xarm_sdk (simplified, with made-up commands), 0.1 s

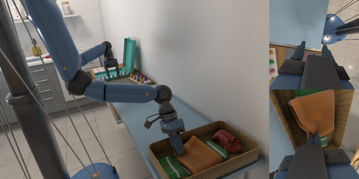R 430 -449 41, 3 -44 -90, 6 -90 44, 7. L 369 266 141, 0 -42 -91, -100 0 0, 60. Base. Camera 144 -899 540, 27 88 -40, 93 -34 -11
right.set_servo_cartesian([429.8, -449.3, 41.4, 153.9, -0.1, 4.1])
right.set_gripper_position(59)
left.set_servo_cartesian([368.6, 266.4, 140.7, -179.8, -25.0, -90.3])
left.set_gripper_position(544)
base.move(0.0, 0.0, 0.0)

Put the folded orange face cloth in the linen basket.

right.set_servo_cartesian([429.1, -448.8, 41.2, 154.0, -0.1, 4.1])
right.set_gripper_position(132)
left.set_servo_cartesian([368.7, 266.4, 140.7, -179.8, -25.0, -90.3])
base.move(-0.1, 0.1, 0.0)
